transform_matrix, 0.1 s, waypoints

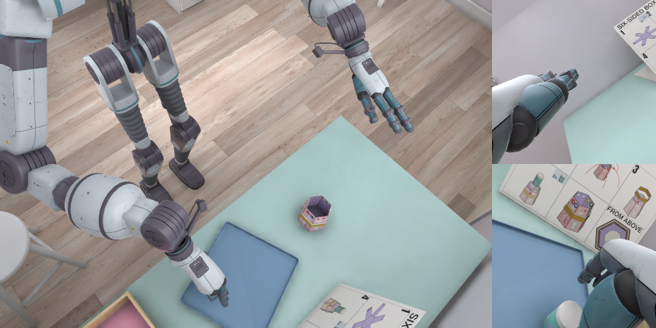R 668 -280 870, 0 0 -100, 100 -4 0, 81, tips 22 -12 152, 21 125 154, 9 54 93. L 638 330 1026, 33 -4 -94, -93 13 -34, 35, tips 72 -128 92, 38 -177 119, 6 -190 126. Base. Camera 853 -400 1932, -31 35 -88, 68 73 6
right matrix: 0.035 0.999 -0.001 0.668 0.999 -0.035 -0.004 -0.280 -0.004 -0.001 -1.000 0.870; gripper: 0.081; thumb: 0.022 -0.012 0.152; index: 0.021 0.125 0.154; middle: 0.009 0.054 0.093
left matrix: -0.137 -0.933 0.333 0.638 -0.991 0.129 -0.045 0.330 -0.001 -0.336 -0.942 1.026; gripper: 0.035; thumb: 0.072 -0.128 0.092; index: 0.038 -0.177 0.119; middle: 0.006 -0.190 0.126
base: 0.000 0.000 0.000

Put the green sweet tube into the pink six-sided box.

right matrix: 0.045 0.999 0.001 0.668 0.999 -0.045 -0.004 -0.281 -0.004 0.001 -1.000 0.870; gripper: 0.083; thumb: 0.021 -0.014 0.151; index: 0.021 0.129 0.153; middle: 0.009 0.054 0.092
left matrix: -0.136 -0.933 0.332 0.638 -0.991 0.129 -0.045 0.329 -0.001 -0.335 -0.942 1.026; middle: 0.005 -0.190 0.126
base: 0.000 0.001 0.000
